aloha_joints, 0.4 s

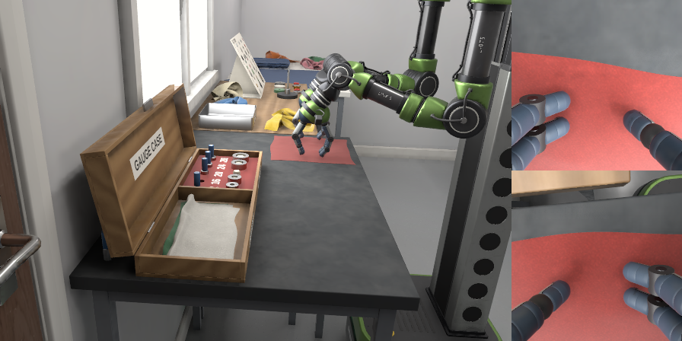R joints -25 -7 115 -16 -71 -155, 448 -82 26, -1 0 -100, -100 0 1, 42, tips 0 -30 146, 12 29 147, -12 29 146. L joints -24 -7 114 -16 -71 -155, 452 88 25, -1 0 -100, 100 1 -1, 43, tips 0 30 146, 12 -30 147, -12 -29 146. Torso joints 678. Base. Camera 551 1400 464, 5 -93 -36, -100 -6 3
[-0.418, -0.123, 1.995, -0.284, -1.238, -2.713, 0.34, 0.000, 0.030, 0.146, 0.012, -0.030, 0.147, -0.012, -0.029, 0.146, -0.435, -0.125, 2.000, -0.287, -1.243, -2.704, 0.34, 0.000, -0.030, 0.146, 0.012, 0.029, 0.147, -0.012, 0.029, 0.146, 0.678, 0.000, 0.000, 0.000]

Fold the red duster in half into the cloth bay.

[-0.417, -0.128, 1.978, -0.286, -1.217, -2.707, 0.33, 0.000, 0.030, 0.145, 0.012, -0.030, 0.147, -0.012, -0.030, 0.147, -0.434, -0.129, 1.980, -0.283, -1.221, -2.706, 0.34, 0.000, -0.031, 0.145, 0.012, 0.030, 0.147, -0.012, 0.029, 0.146, 0.678, 0.000, 0.000, 0.000]
